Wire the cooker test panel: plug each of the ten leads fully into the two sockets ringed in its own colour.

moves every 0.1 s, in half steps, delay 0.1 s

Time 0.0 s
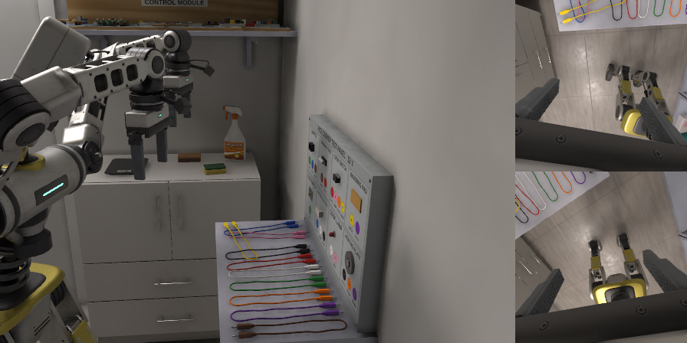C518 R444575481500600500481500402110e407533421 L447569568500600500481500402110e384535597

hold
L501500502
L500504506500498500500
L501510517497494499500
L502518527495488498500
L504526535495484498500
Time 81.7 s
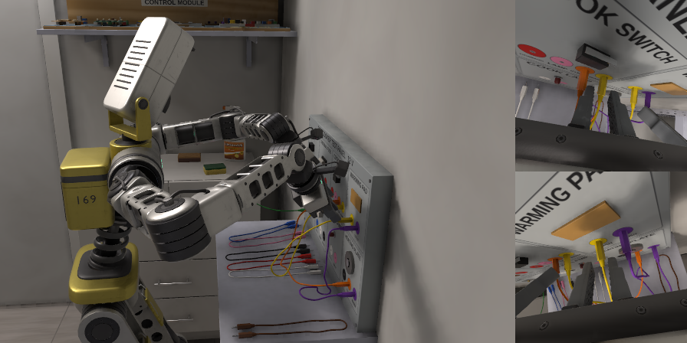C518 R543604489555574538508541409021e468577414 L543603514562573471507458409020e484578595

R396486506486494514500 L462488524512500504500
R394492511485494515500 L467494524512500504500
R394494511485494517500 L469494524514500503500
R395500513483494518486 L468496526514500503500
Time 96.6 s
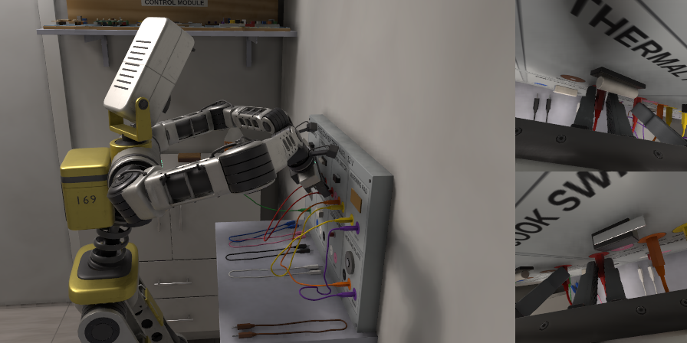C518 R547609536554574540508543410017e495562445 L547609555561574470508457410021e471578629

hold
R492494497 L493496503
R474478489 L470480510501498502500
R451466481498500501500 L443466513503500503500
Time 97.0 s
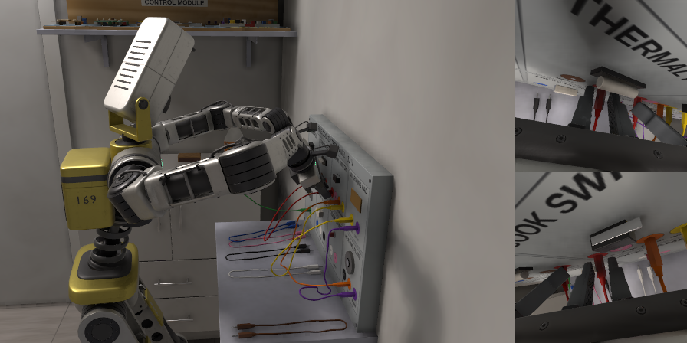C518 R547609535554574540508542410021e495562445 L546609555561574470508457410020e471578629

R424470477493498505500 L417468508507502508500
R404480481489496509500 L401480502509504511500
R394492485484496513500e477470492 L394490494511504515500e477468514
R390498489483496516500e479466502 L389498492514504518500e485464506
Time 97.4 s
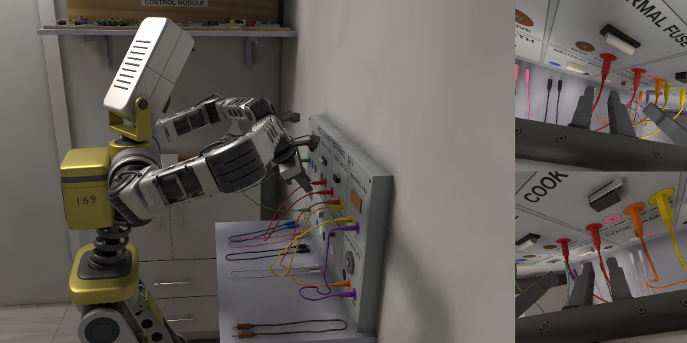C518 R531603531551578537508539408021e490558440 L530603556557578472509461408020e466573634

R389502492483494518500e483468507 L388502490515506520500e487468501
R393508488483494518486e487472510 L390508491515506520486e492472497
R398528479481494517500e492480507 L397526490515506520500e500480489
R414550470481494517500e499492507 L411550489515506520500
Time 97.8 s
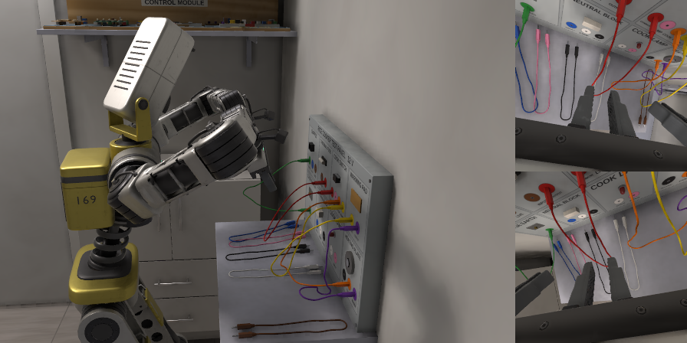C518 R508603528540587529508528404006e486551440 L506603554545587479510472405009e463566635

R448576463483496516500e508514499 L444578490516504517500
R478594457485498515500e517532493 L473594492512502514500
R495600457487498512500e519542488 L491600493512502513500
R501600456489498509500e519546488 L498600494511502511500
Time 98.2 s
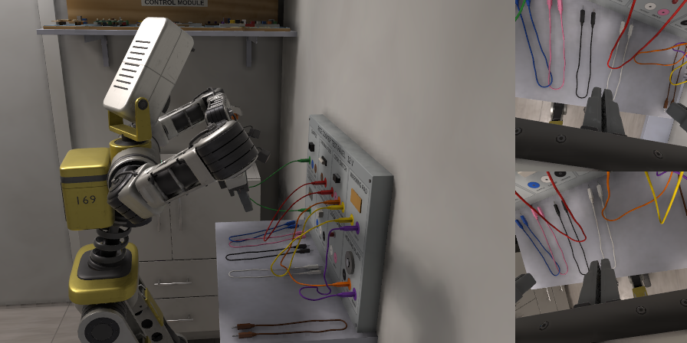C518 R495618520529594518509516402003e487554440 L492618552533593487509483402003e467568631

R503598455489500509500e519548488 L500600494508500510500
R503598455489500509500e518550491 L501600493508500510500
R504598457489498509500e516550491 L502600495510502509500
R504598457489498509500e514556492 L504596494509502507500
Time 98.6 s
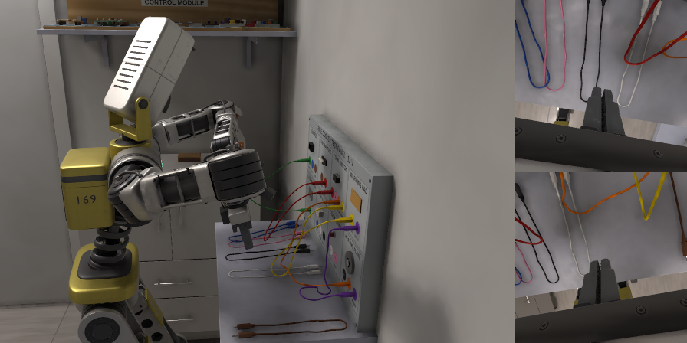C518 R496640511523597510508508401003e491564437 L492640551526596494510492401003e473578626

R505592459490500506500e511568485 L516590491509500505500
R503578466492500506500e507568484 L535574486508500499500
R502546480495500504500e501544487 L568540476507500486500
R501516491e497522493 L594508472503500475500
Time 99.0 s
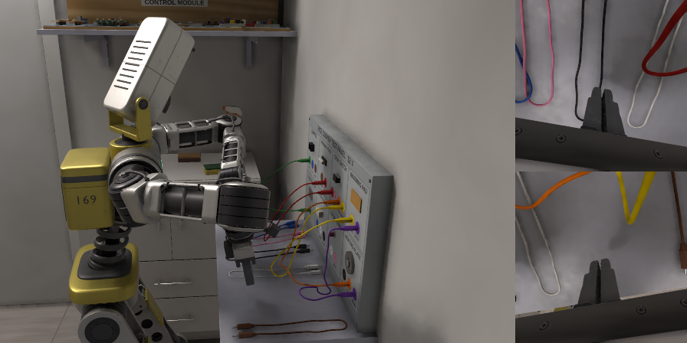C518 R497660502517599503509501400003e493578434 L496660549523597501509499400003e479588618

Re497506499 L606492469501500471500
R500500500 L608486469501500471500
L610482468503500471500
L604484468503500471517e512500454
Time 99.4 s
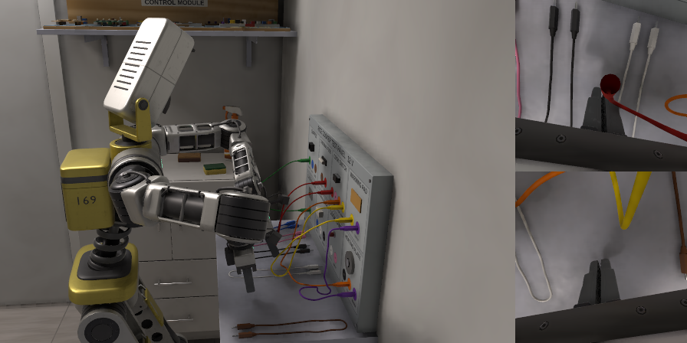C518 R497662501516599502509500400003e493581433 L518660542541591504509500400003e482589608

L586486473501500476500e509502459
L563488481501500482500e506500467
L533494491
L510496498498500496500
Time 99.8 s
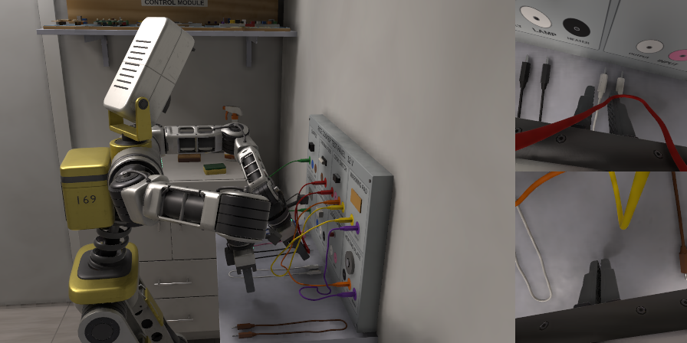C518 R497662501516599502509500400003e493580433 L537658537556583506510500400020e484589599

hold
hold
hold
hold
L500500500
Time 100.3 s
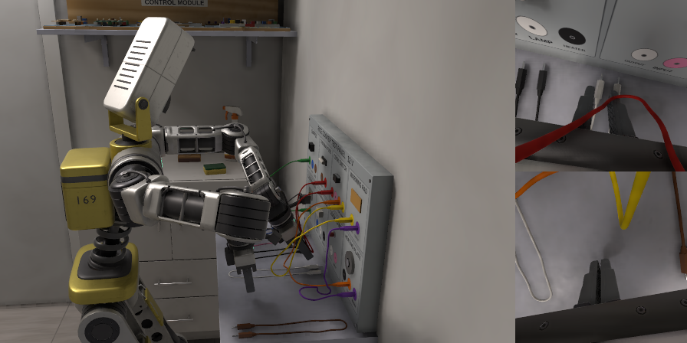C518 R497662501516599502509500400003e493580433 L538657537557582505510499400020e484589599

hold
R498500501
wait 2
L507520501
L517540504
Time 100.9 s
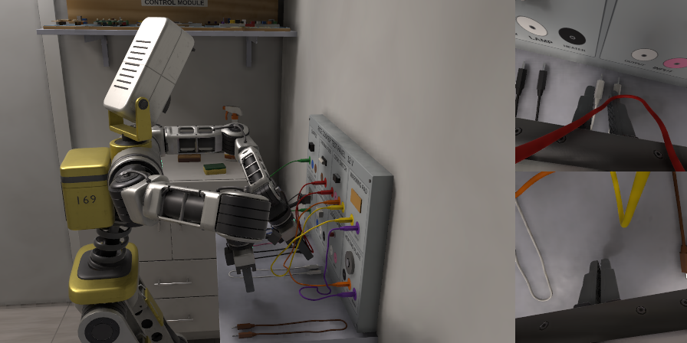C518 R497662501516599502509500400003e493580434 L538658537557582505509499400020e484589599

L517546504
L512538502
L504522500
hold
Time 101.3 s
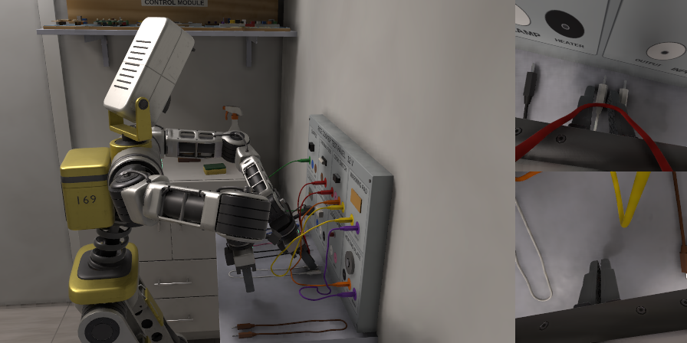C518 R497662501516599502509500400003e493580434 L541666537557582505510500400020e484595597

L500502500500500500480
hold
R500500500498500501500
hold
